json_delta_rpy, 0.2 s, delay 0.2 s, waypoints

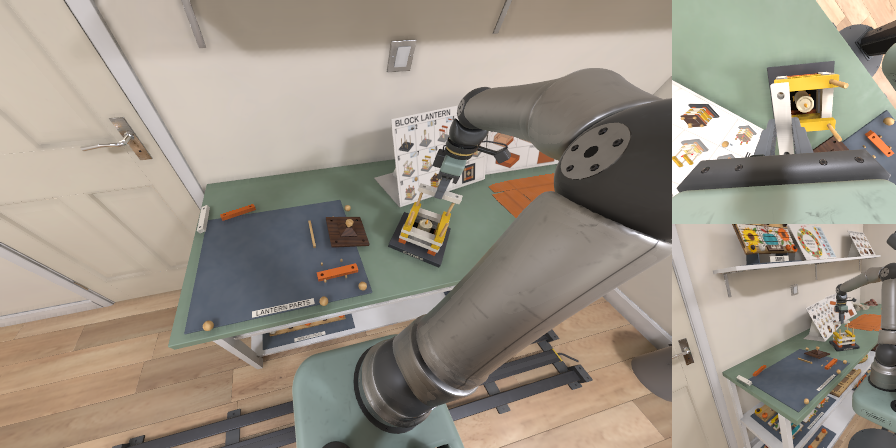R 416 -262 172, 0 0 -100, -75 66 0, 21. Base. Camera 8 133 588, 64 -15 -75, -22 -98 0

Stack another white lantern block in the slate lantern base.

{"arm": {"position": {"x": -0.2, "y": -0.1, "z": -7.0}, "rotation": {"roll": 0.0, "pitch": 0.0, "yaw": 0.1}, "grip": 0.00}}
